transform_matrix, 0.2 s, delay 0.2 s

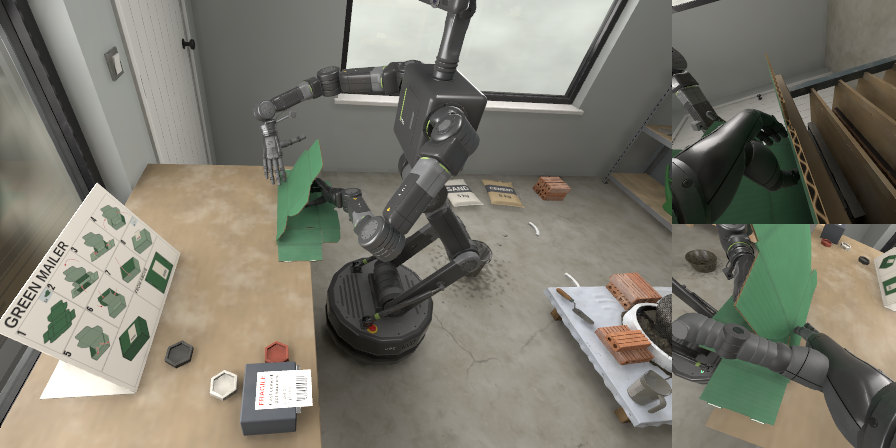R 464 -171 861, -32 -17 -93, 4 98 -19, 96, tips 122 1 32, 25 139 102, 9 160 93, -18 144 98, -39 124 84. L 395 -31 815, 90 -10 -41, 8 99 -8, 53, tips 15 -13 124, 21 -81 126, 4 -81 125, -12 -81 122, -28 -83 109. Base. Camera 449 1030 1624, -13 -74 -66, -99 10 9
right matrix: -0.945 0.038 -0.325 0.464 0.099 0.980 -0.172 -0.171 0.312 -0.195 -0.930 0.861; gripper: 0.096; thumb: 0.122 0.001 0.032; index: 0.025 0.139 0.102; middle: 0.009 0.160 0.093; ring: -0.018 0.144 0.098; little: -0.039 0.124 0.084
left matrix: -0.419 0.078 0.905 0.395 -0.036 0.994 -0.102 -0.031 -0.907 -0.076 -0.414 0.815; gripper: 0.053; thumb: 0.015 -0.013 0.124; index: 0.021 -0.081 0.126; middle: 0.004 -0.081 0.125; ring: -0.012 -0.081 0.122; little: -0.028 -0.083 0.109
base: 0.000 0.000 0.000

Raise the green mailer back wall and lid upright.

right matrix: -0.970 0.174 -0.169 0.516 0.179 0.984 -0.009 -0.231 0.164 -0.039 -0.986 0.862; index: 0.027 0.142 0.098; middle: 0.004 0.155 0.100; ring: -0.017 0.144 0.098; little: -0.039 0.124 0.085
left matrix: -0.436 0.077 0.897 0.393 -0.014 0.996 -0.092 -0.030 -0.900 -0.053 -0.433 0.804; gripper: 0.059; thumb: 0.018 -0.011 0.124; index: 0.028 -0.088 0.126
